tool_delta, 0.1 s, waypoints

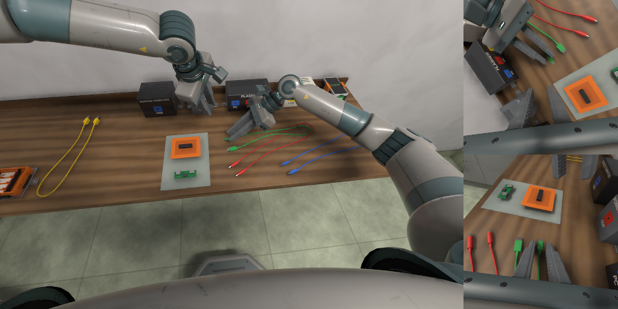R 0 544 468, -69 71 -14, -19 0 98, 24. L -74 416 478, 13 94 33, -33 35 -88, 30. Base. Camera 565, 0 82 57, 100 0 0

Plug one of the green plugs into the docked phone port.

R500500506498500499500 L500500500500500500500 B500500500
